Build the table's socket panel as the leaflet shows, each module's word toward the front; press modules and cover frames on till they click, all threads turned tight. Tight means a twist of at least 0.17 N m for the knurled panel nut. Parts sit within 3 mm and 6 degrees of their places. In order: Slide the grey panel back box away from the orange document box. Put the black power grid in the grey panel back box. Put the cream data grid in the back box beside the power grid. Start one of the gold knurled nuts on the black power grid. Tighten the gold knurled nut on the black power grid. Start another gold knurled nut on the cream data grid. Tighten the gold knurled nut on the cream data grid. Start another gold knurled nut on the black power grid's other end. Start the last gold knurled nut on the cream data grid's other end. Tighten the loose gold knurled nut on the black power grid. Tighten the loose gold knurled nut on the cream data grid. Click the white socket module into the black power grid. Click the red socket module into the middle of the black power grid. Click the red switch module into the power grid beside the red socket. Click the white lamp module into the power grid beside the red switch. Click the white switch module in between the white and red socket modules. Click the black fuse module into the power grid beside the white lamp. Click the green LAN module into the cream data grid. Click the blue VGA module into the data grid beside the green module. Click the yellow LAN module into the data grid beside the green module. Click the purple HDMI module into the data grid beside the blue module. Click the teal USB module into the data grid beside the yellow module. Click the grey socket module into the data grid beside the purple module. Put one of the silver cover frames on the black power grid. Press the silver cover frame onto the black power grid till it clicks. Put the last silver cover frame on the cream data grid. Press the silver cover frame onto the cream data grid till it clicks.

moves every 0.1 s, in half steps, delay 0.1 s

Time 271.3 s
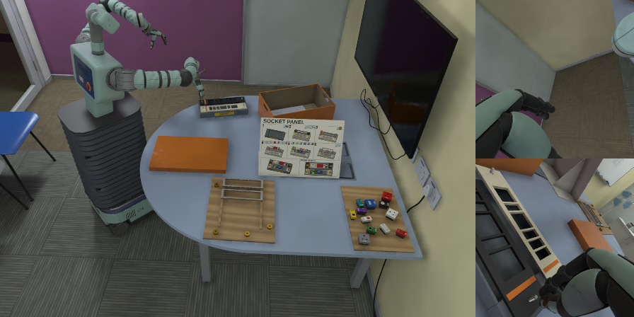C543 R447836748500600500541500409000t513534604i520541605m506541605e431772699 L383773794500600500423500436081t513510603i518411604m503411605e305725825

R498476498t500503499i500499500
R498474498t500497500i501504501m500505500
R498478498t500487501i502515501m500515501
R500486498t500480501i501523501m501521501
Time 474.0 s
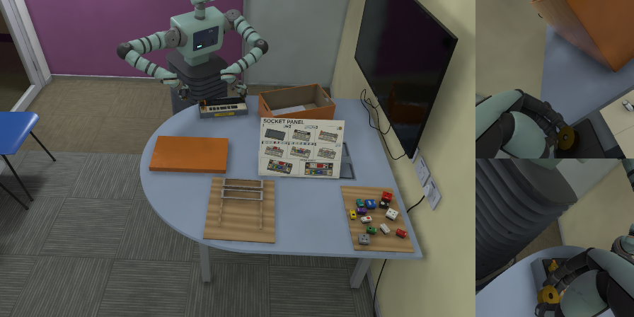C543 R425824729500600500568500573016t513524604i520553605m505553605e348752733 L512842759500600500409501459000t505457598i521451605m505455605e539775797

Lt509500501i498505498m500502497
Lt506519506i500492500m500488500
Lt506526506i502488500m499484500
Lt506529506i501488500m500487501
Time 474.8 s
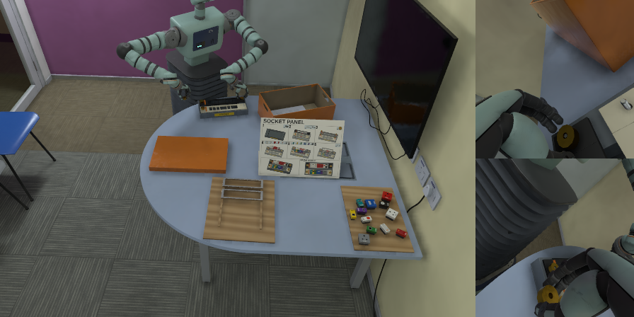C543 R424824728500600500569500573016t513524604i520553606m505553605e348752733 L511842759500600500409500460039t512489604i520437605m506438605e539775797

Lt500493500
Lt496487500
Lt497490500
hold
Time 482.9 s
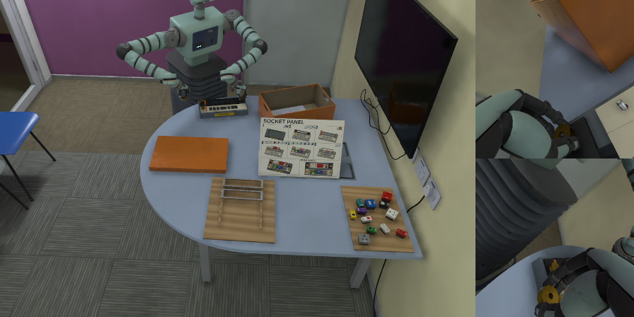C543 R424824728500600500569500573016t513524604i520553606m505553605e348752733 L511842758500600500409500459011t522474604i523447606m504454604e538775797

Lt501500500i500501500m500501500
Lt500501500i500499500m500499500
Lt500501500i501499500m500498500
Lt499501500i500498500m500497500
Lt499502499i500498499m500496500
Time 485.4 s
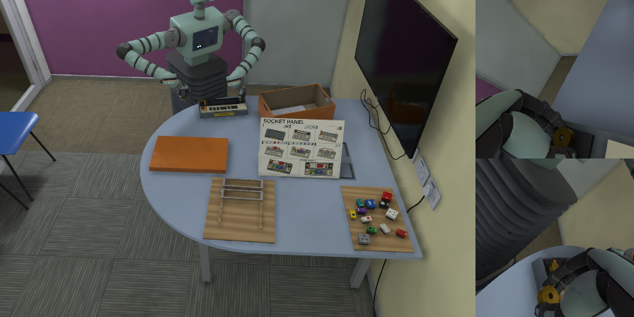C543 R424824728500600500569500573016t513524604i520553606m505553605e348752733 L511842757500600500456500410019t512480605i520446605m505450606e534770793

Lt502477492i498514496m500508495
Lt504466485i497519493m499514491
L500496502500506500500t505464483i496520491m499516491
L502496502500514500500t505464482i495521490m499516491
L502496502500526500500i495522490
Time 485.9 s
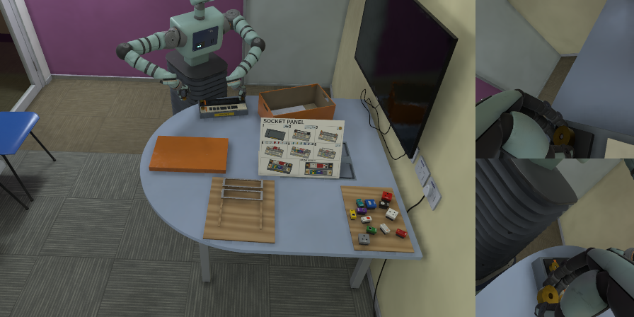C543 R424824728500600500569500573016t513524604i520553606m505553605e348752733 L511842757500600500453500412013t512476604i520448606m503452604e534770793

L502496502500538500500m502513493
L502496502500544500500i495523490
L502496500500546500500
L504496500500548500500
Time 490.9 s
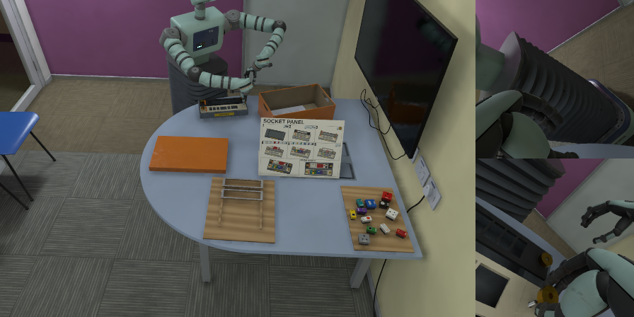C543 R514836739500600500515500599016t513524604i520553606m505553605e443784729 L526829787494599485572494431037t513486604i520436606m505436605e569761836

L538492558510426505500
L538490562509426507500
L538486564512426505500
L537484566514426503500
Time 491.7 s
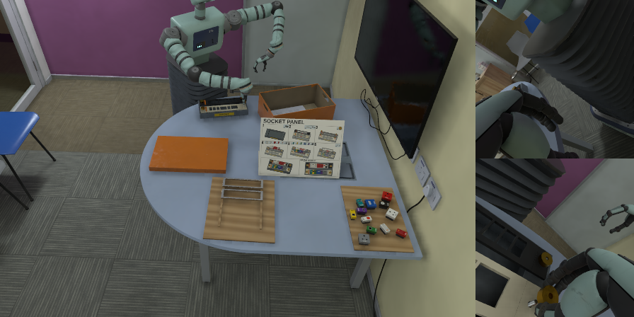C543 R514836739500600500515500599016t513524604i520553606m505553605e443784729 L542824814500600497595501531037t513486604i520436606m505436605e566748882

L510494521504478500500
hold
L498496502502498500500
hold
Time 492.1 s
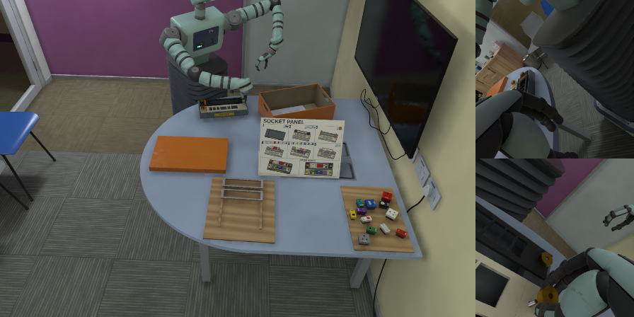C543 R514836739500600500515500599016t513524604i520553606m505553605e443784729 L545824818499600500589501545037t513486604i520436606m505436605e563744889

hold
R494508501
R494520499
R496522500 L498498500
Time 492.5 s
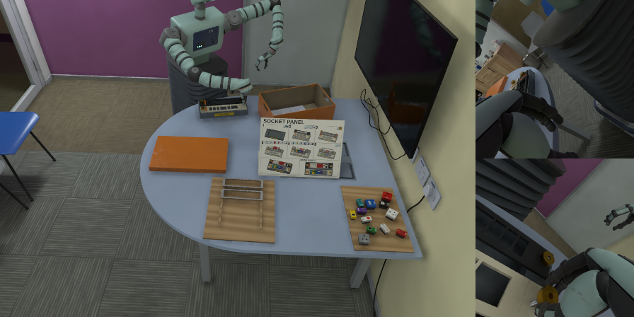C543 R514838739500600500515500599016t513524604i520553606m505553605e443785730 L544824818499600500589500545037t513486604i520436606m505436605e563744889

R496518500498504500500
R496510502498520500500
R498502502500538498500
R498498500500560498500e447508472
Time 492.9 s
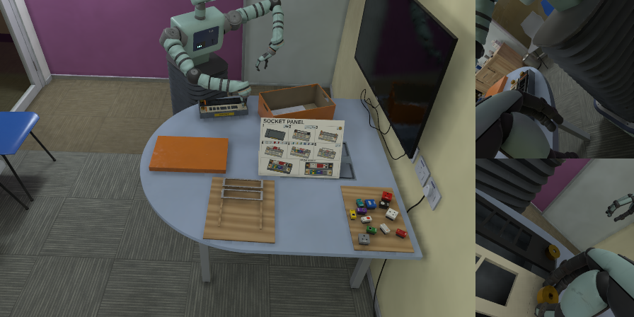C543 R514841739500600500530500595016t513523604i520552605m505553605e439788728 L544824818499600500589500545037t513486604i520436606m505436605e563744889

R498498500500578500500
R498498500500586500500
R498498500500588498500
R498498500500588498500
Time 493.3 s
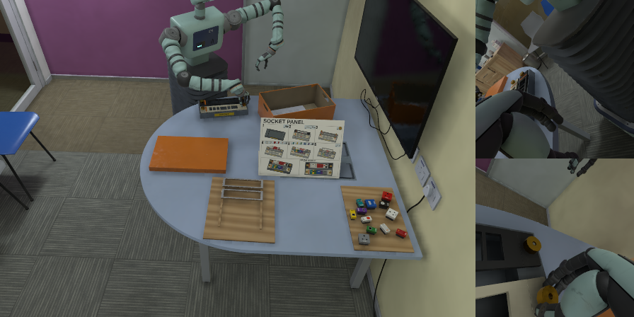C543 R514841739499600499580501560016t512524604i520552605m505553605e425788722 L544824818499600500589500545037t513486604i520436606m505436605e563744889

R498498500500588498500
R496498502500588498500
R498498502500588498500
R498498500500588498500
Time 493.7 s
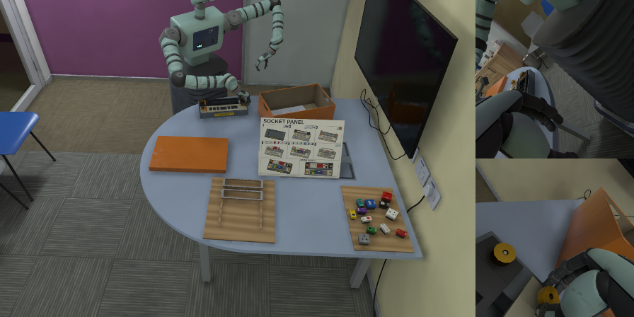C543 R514841739499600499600501506016t512524604i520552605m505553605e420787719 L545824818499600500589501545037t513486604i520436606m505436605e563744889

R498498500500588498500
R498498500500590498500
R498498500500590500500
R498498500498588502500
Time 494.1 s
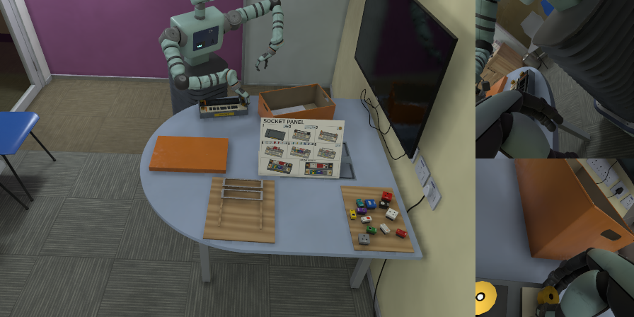C543 R514841739501600501582500442016t512524604i520552605m505553605e424794724 L544824818499600500589500545037t513486604i520436606m505436605e563744889

R498498500498588502500
R498498500498590500500
R496498500498586502500
R496498500500570502500
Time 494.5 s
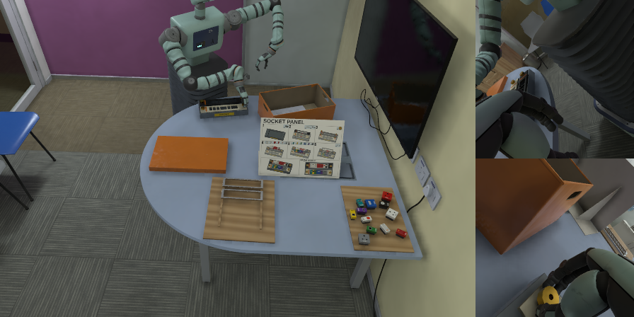C543 R514841739501600500528500404016t511524604i520552605m505553605e434803736 L544824818500600500589500545037t513486604i520436606m505436605e563744889

R496498502500550502500
R496498502498526502500t504520493
hold
hold
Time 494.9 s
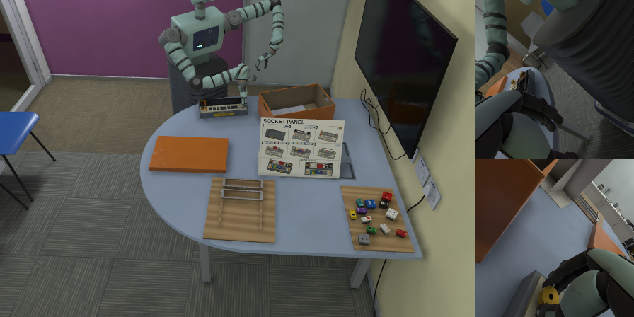C543 R514841739501600500497500400016t512524604i520552605m505553605e442809747 L545824818499600500589500545037t513486604i520436606m505436605e563744889

R496498502500500502500
hold
hold
R498496502500498500500t502515496i499492498m500493498
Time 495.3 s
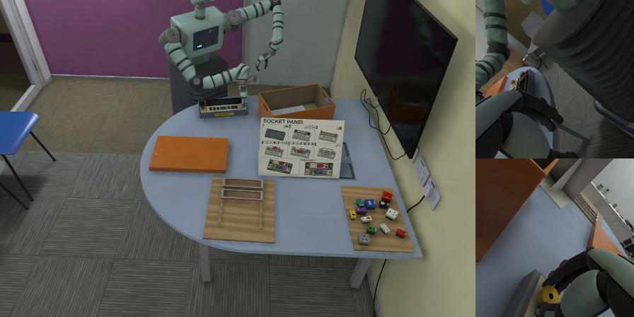C543 R514841739500600499497499400016t512524604i520552605m505553605e442809748 L545824818499600500589500545037t513486604i520436606m505436605e563744889

R498496502500496500500t501505499i500497499m500498499
R498496500502494500500t500499500i500501500m500501500
R498496500502490500500t500499500
R498496502500474500500t500498500i499502500m500502500e485482466
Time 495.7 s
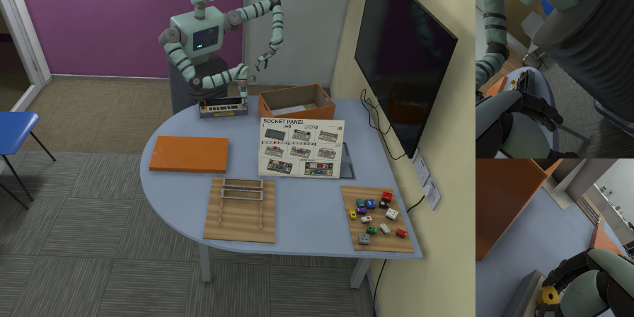C543 R514841739500600500501500400019t512522605i520554606m505555605e442808747 L544824818499600500589500545037t513486604i520436606m505436605e563744889

R498496502500456500500t500498500i500502500m500502500
R498496500500432500500t500495500i500507500m500505500
R496496500500412498500t500492500i500509500m500508500
R496496500502402498500t500494500
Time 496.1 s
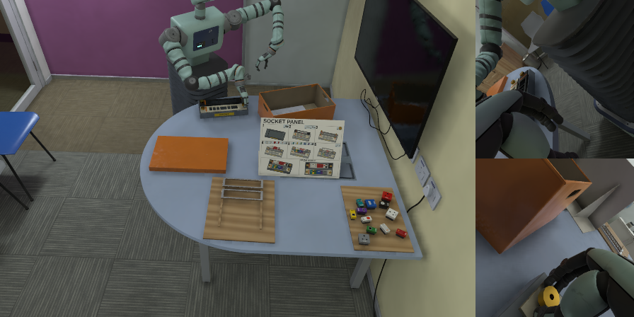C543 R515841739500600499541500409027t512519605i520558606m505559605e436804737 L545824818499600500589501545037t513486604i520436606m505436605e563744889

R498496500502400500500t500497500e444452438
R498494500502400500500
R498494500502400500500
R498494500502400498500
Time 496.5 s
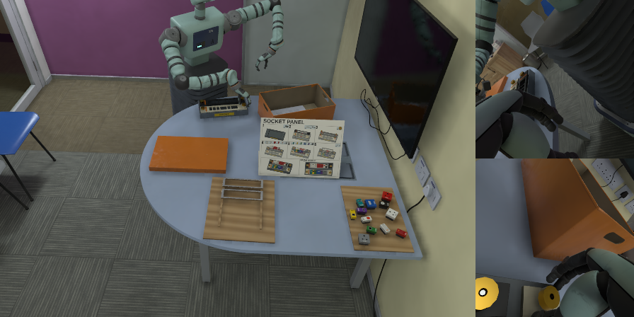C543 R514842739499600499592501461037t512514605i520564606m505564605e424794724 L544824818499600500589500545037t513486604i520436606m505436605e563744889

R498494500502400498500
R496496498502402498500
R498496498502402498500
R500494498502402500500
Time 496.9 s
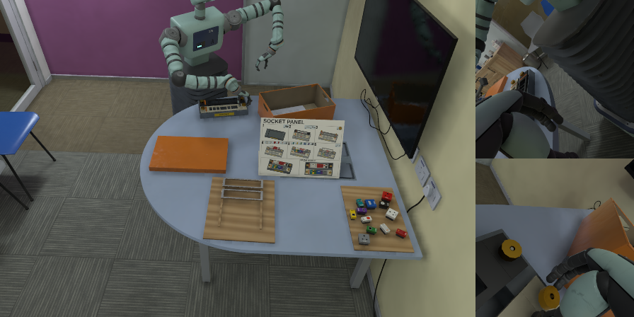C543 R514842739499600498594501535037t512514605i520564606m505564605e421785719 L544824818499600500589500545037t513486604i520436606m505436605e563744889

R500494500502400500500t500504500i500496500m500497500
R500494502504400500500t500507500i500494500m500495500
R498494504502404500500i500494500m500495500
R498494504502422500500t500505500i500493500m500495500
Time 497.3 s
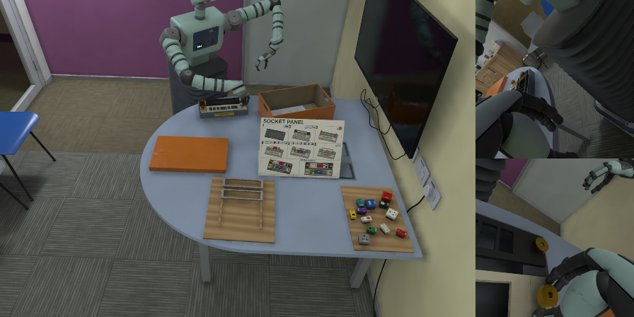C543 R514841739500600500545500589029t512519605i520560606m505561605e433786724 L544824818500600500589500545037t513486604i520436606m505436605e563744889

R498496504500444500500t500505500i500493500m500495500
R496496502500470500500t500505500i500493500m500495500
R496496502500492500500t500499500i500498499m500495500
R498498502500504502500m500494500
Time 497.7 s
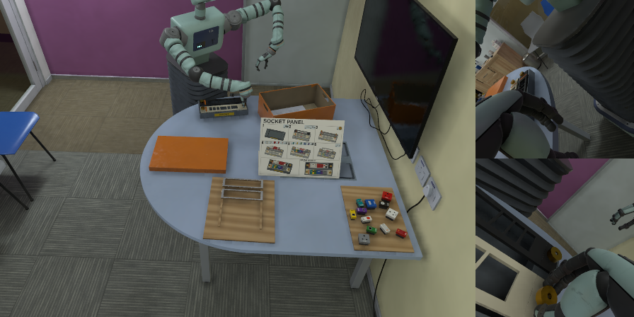C543 R514841739501600500512500599020t513522605i520554606m505555606e444784730 L545824818499600500589500545037t513486604i520436606m505436605e563744889

R498498502500510502500t501506499i499495499m500498499
R498496500500522500500t501514497i499491499m500497498
R496498500500538500500t502518495i499490498m500496497
R496498500500562500500m500495497
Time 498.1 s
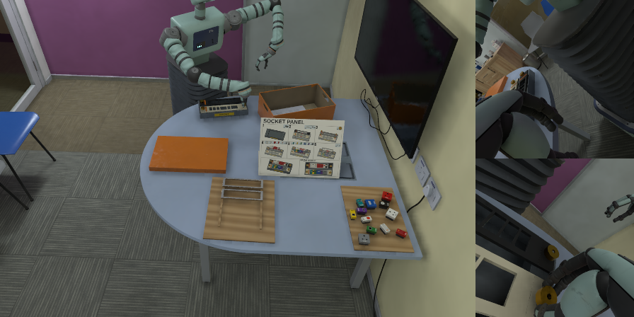C543 R514841739500600500525500597018t512523605i521553606m505554605e442785729 L545824818499600500589500545037t513486604i520436606m505436605e563744889

R498498500500580498500m500494498
R498498502500586498500t503517495i497489497m500493498
R498498502500588500500t503519494i497488496m499492497
R498498500500588500500t504521493
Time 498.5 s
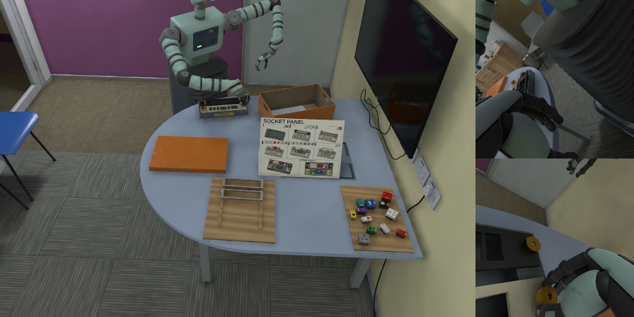C543 R514841739499600500575501566016t511524605i521552606m506553605e428787722 L544824818499600500589500545037t513486604i520436606m505436605e563744889

R498498500500588498500i497488495
R496498502500586498500
R498498502500586498500
R498498502500588498500
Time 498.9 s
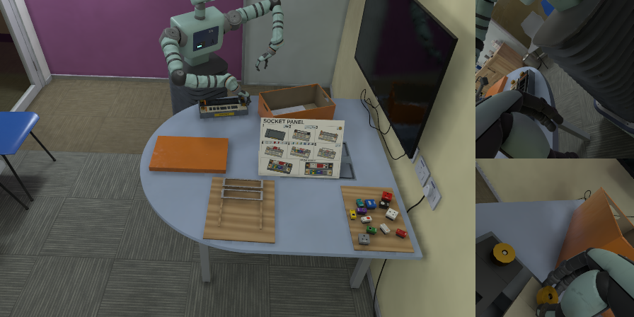C543 R514841739499600500600501498016t511524604i520552606m504553605e421785719 L545824818499600500589500545037t513486604i520436606m505436605e563744889

R498496502500590500500
R498498500500590500500
R500498500498590500500
R498496502498588500500
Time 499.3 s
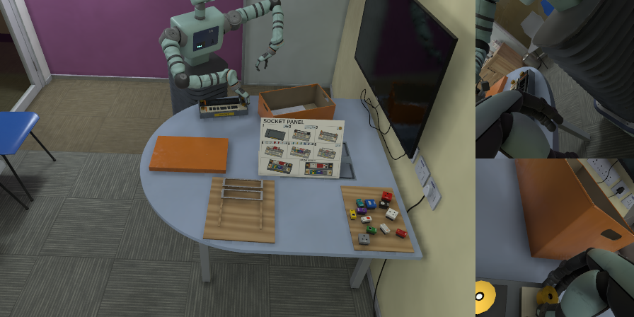C543 R514841739500600501582500442016t511524605i520552606m504553605e424791722 L544824818499600500589500545037t513486604i520436606m505436605e563744889

R498498500498588502500e557530548
R498498500498588502500
R498496502498586502500
R498498502500570502500e551520552
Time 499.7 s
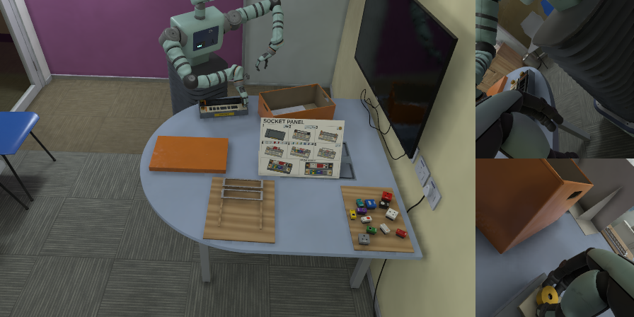C543 R514841739501600500528500404016t511524605i520552606m504553605e435798732 L544824818499600500589500545037t513486604i520436606m505436605e563744889

R498498502500550502500
R498496502498526502500t506521493i498487496
hold
hold
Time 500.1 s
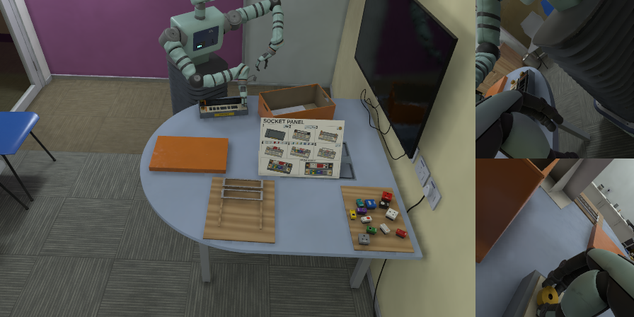C543 R514841739501600500497500400015t511524604i521552606m504553605e443801740 L544824818499600500589500545037t513486604i520436606m505436605e563744889

hold
Rt503511497i498494498m500496499
R498498502502496502500t499500500i499500500m500499500
R498498502502492502500t500499500i500501500m500501500
R498498502500488502500t500499500i500501500m500502500
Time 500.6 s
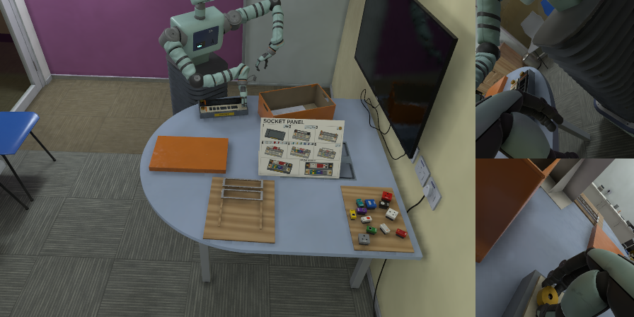C543 R514841739501600500499500400018t510523605i521553606m504554605e443801740 L544824818499600500589500545037t513486604i520436606m505436605e563744889

R498498502500474500500t501498500i500502500m500502500
R498496502500456500500t501498500i500502500m500503500
R496496500500432500500t501492500i500510499m500509500
R496496500502412500500t501493500i499510499m501510500
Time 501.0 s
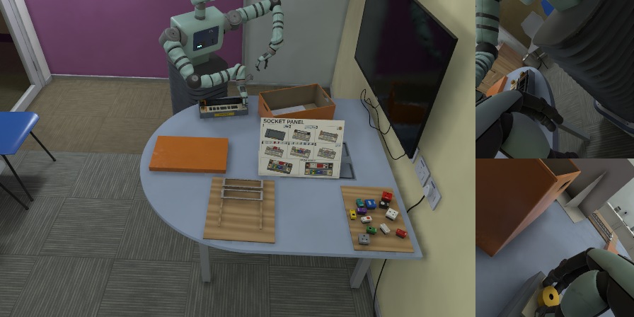C543 R514841739500600499533499405026t511519605i521557606m504559605e437798733 L545824818499600500589501545037t513486604i520436606m505436605e563744889

R496496500502402500500m501506500e442458442
R498496500500400500500t501498500i499503500m501501500
R498496500502400500500
R496496500502400500500
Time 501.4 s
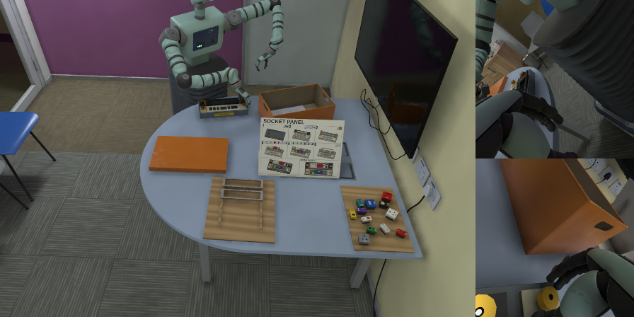C543 R514841739499600499588500453037t512514605i520565605m505564605e425790722 L544824818499600500589500545037t513486604i520436606m505436605e563744889

R496496500502400500500
R496498500502402500500
R498496498502402500500
R500494498502402500500
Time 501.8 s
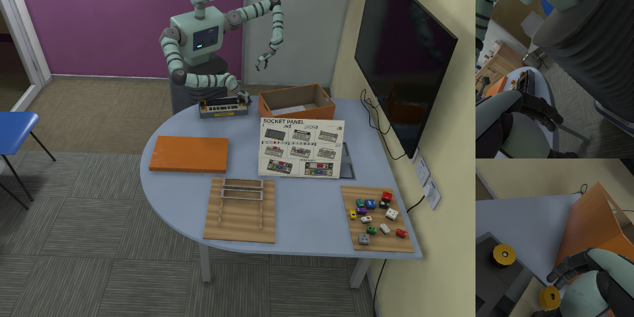C543 R514842739499600498598502517037t512514605i520564606m505564605e421783718 L544824818499600500589500545037t513486604i520436606m505436605e563744889

R500494498504402500500
R498494500504402500500t500504500i500497500m500497500
R498496502504400500500t500506500i500495500m500495500
R498496504502404500500t500506500i500494500m500495500
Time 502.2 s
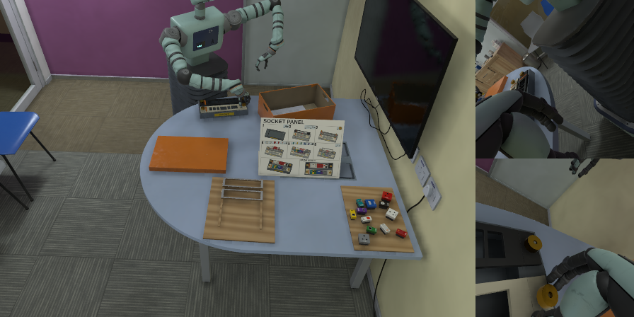C543 R514842739500600499553501585032t512517605i520562606m505562605e433784723 L544824818500600500589500545037t513486604i520436606m505436605e563744889

R498494504502422500500t500506500i500494500m500495500
R498494504502444500500t500505500i500494500m500495500
R498496504500472502500t500505500i500494500m500495500
R496496502t500500499i500494500m500495500
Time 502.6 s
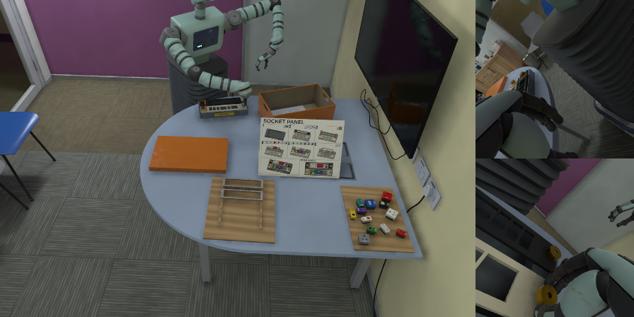C543 R514841739500600500513500599020t513522605i520555606m505555605e444783730 L545824818499600500589500545037t513486604i520436606m505436605e563744889

R496496502500502500500i500498500m500494500
R496496502500508500500t500503499i500497499m500499499
R496496500500522500500t501511498i499495498m500498498
R496498500500540500500t502518496i499492498m500495497
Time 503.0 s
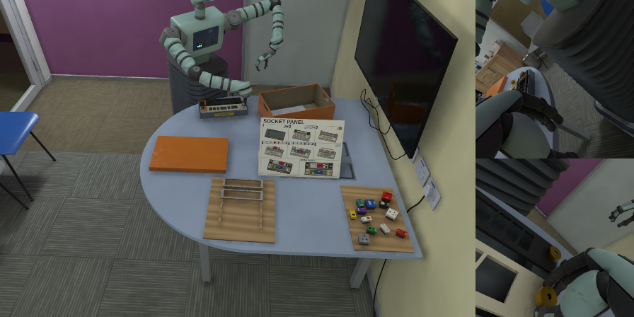C543 R514841739500600500517500598019t512522604i520554606m505553606e444783730 L545824818499600500589500545037t513486604i520436606m505436605e563744889

R496498500500562500500t503521494i498489497m499491497
R496496502500580500500e433500463
R496496502500586498500i498489496m499491497
R498498502500588498500
